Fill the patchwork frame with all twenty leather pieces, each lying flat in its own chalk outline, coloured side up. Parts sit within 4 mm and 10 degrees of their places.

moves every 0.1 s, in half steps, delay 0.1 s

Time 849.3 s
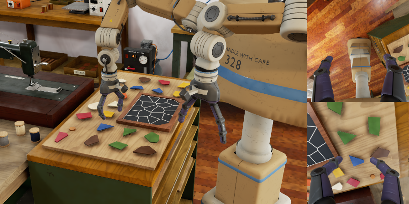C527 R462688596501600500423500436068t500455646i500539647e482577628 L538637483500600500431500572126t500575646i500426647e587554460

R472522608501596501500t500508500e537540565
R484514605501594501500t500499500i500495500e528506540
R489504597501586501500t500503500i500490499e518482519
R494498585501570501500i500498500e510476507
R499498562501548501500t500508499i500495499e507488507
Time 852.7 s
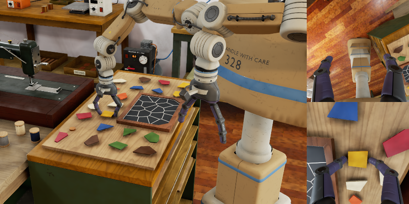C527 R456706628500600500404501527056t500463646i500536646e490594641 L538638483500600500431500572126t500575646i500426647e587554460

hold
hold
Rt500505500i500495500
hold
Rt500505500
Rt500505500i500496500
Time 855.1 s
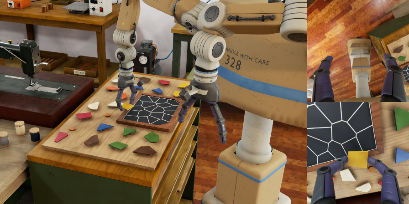C527 R478697629500600500447500415047t500468646i500532647e488571634 L538638483500600500431500572126t500575646i500426647e587555460

R528508502500454500500
R518508501500474500500
R510504501501488499500
hold
hold
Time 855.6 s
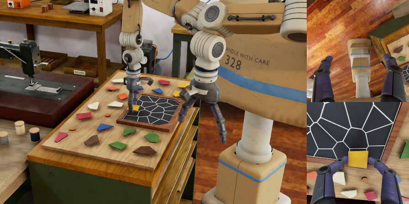C527 R484699630500600501481501402047t500468646i500532647e487572634 L538638483500600500431500572126t500575646i500426647e587555460

hold
hold
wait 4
R500506500
R499514501
R501516501
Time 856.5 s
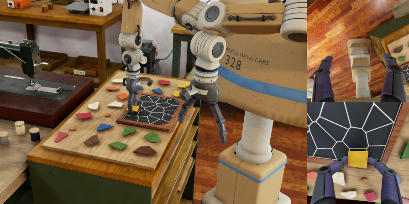C527 R483701630500600500481500402047t500468646i500532647e487574635 L538638483500600500431500572126t500575646i500426647e587555460

R504512501
R503506500
hold
hold
hold
R504496501499498501500
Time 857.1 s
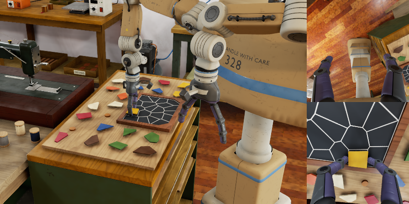C527 R483703630500600501481501402047t500468646i500532647e487576636 L538638483500600500431500572126t500575646i500426647e587555460

R506496500
hold
hold
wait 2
Re510506515
Re519508526
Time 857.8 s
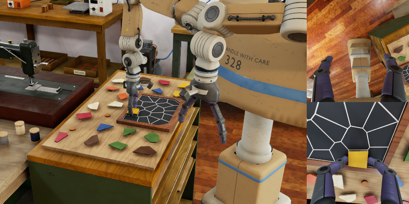C527 R483703630500600500482500402047t500468646i500532647e487576636 L538638483500600500431500572126t500575646i500426647e587555460

Re521508528
Re518510522
Re518510522
Re516512518
Re516512518
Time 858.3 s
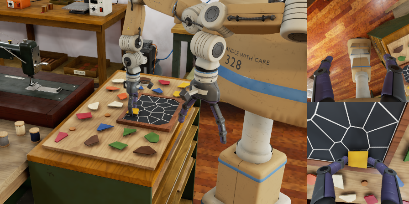C527 R483703630500600500482500402047t500468646i500532647e492578643 L538638483500600500431500572126t500575646i500426647e587554460

Re515512517
Re513512515
Re515514517
hold
Ri500499500e509510508
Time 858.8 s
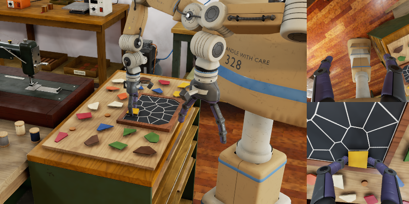C527 R483703630500600500482500402047t500468646i500532647e497581648 L538637483500600500431500572126t500575646i500426647e586554460

Rt500499500i500499500
Rt500498500i500502500
Rt500497500i500503500
hold
Rt500498500
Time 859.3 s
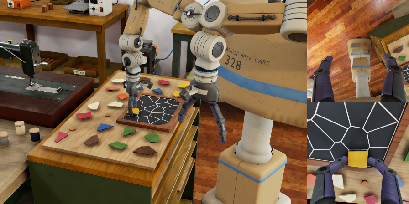C527 R483703630500600500482500402050t500466646i500533647e498581648 L538637483500600500431500572126t500575646i500426647e587555460

R503492500
R503486500
R494480503500508500500
R478472509500520500500
R452472519500538500500
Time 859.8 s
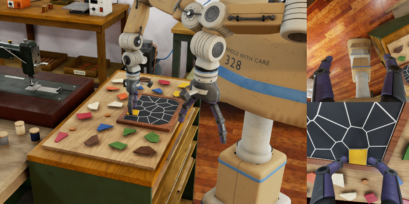C527 R483701630500600500480500402053t500465646i500534647e499580649 L538638483500600500431500572126t500575646i500426647e587555460

R430478525500558500500
R415486532500572500500
R404492536501580501500
R399498537501584501500
R399504537501584501500
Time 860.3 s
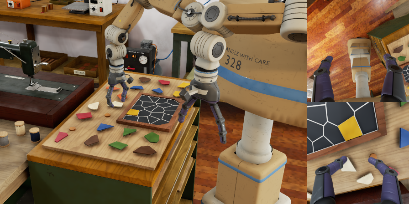C527 R463696637500600500432500427053t500465646i500534647e497582648 L538638483500600500431500572126t500575646i500426647e587555460

R406506536501576501500
R420508532501566501500
R440508526501552501500
R464508515501534501500
R480504506503518503500
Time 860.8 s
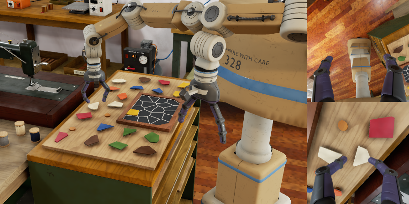C527 R439699646501600499401501486053t500465646i500535647e485604633 L538638483500600500431500572126t500575646i500426647e587555460

R494500503503506503500
hold
hold
hold
hold
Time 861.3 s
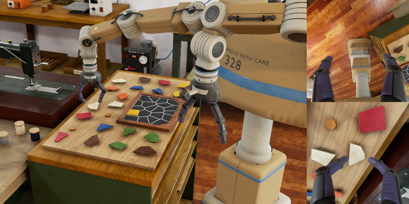C527 R436700647500600500400500491053t500465646i500535647e483606630 L538637483500600500431500572126t500575646i500426647e587555460

hold
R511510500
R513522501
R511524500500502500500
R507518498
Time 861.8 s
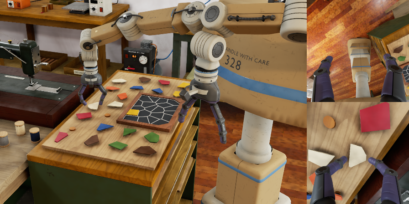C527 R437704647500600500400500491053t500465646i500535647e484608629 L538638483500600500431500572126t500575646i500426647e587555460

hold
R506498497
hold
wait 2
Rt500505500i500495500
hold
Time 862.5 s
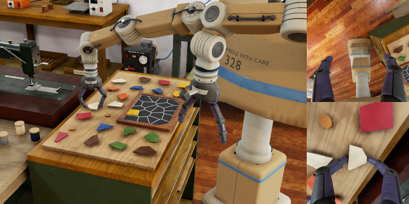C527 R437706647500600500400500492052t500465646i500534646e483611625 L538638483500600500431500572126t500575646i500426647e587555460

Rt500505500
Rt500506500i500495500
Ri500495500
Rt500502500i500498500
hold
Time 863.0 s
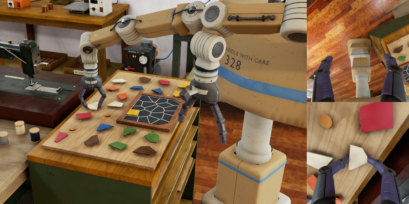C527 R437706647500600500400500492044t500471647i500531647e483611625 L538638483500600500431500572126t500575646i500426647e587555460

Rt500500499
hold
hold
hold
hold
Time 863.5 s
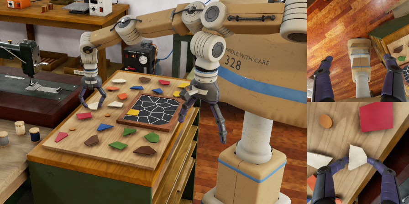C527 R437706647500600500400500492044t500470646i500531647e483611625 L538638483500600500431500572126t500575646i500426647e587555460

hold
R508494497
R508490497
R507486498
R507484498
R508482497
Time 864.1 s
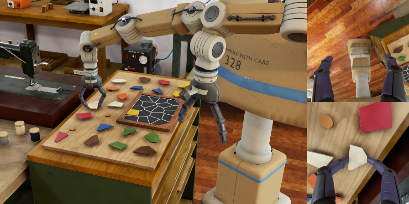C527 R437705647500600500400500492044t500470646i500531647e483610626 L538638483500600500431500572126t500575646i500426647e587555460

R513480498500496500500
R527476498500484500500
R541470494500468500500
R559466492500444500500
R577472488500428500500
